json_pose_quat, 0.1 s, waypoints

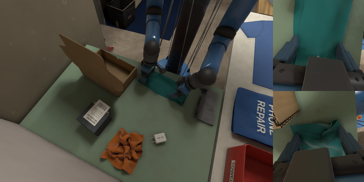R 444 -85 16, 0 -3 -100, -99 13 -1, 94. L 468 93 20, -5 -42 -91, -99 13 0, 94. Base. Camera 889 78 702, -41 -23 -88, -45 89 -2
{"right": {"position": [0.444, -0.085, 0.016], "rotation": [0.009, 0.661, -0.750, 0.013], "gripper": 0.094}, "left": {"position": [0.468, 0.093, 0.020], "rotation": [0.163, 0.645, -0.733, 0.143], "gripper": 0.094}, "base": [0.000, 0.000, 0.000]}

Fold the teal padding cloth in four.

{"left": {"position": [0.468, 0.092, 0.018]}}
